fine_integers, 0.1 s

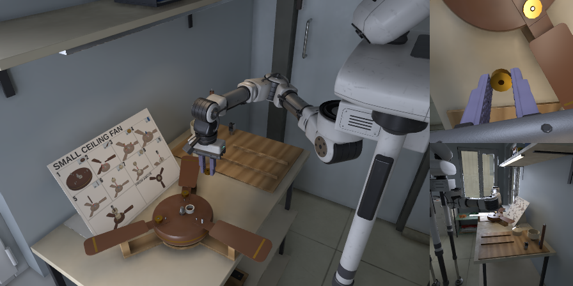R 597 143 957, 0 0 -100, 99 14 0, 24. Base. Camera 102 836 1624, 46 -69 -55, -84 -54 -2
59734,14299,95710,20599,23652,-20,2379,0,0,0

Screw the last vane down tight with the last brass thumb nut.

58875,15883,96010,16760,26510,-7,9,1,-4,0
